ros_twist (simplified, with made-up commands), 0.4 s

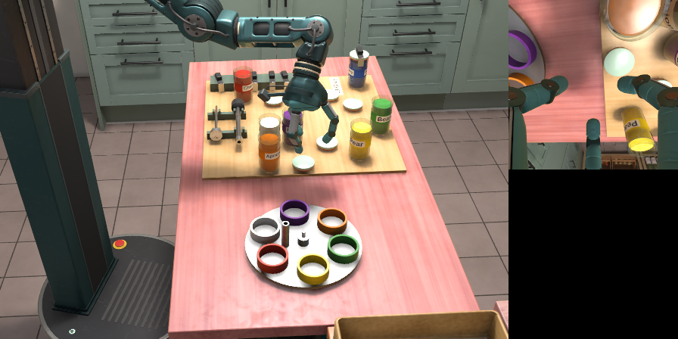R 608 -70 124, 10 -3 -99, 35 94 1, 65, tips 0 -42 152, 35 20 152, -35 20 152. Base. Camera 757 -1255 962, -18 77 -61, 98 22 -2

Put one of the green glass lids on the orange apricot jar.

twist: {linear: {x: -0.021, y: 0.050, z: -0.043}, angular: {x: -0.01, y: 0.13, z: 0.65}}
gripper: {position: 0.066}
thumb: {thumb_x: 0.000, thumb_y: 0.000, thumb_z: 0.000}
index: {index_x: 0.000, index_y: 0.000, index_z: 0.000}
middle: {middle_x: 0.000, middle_y: 0.000, middle_z: 0.000}
cmd_vel: {linear: {x: 0.000, y: 0.000}, angular: {z: 0.000}}
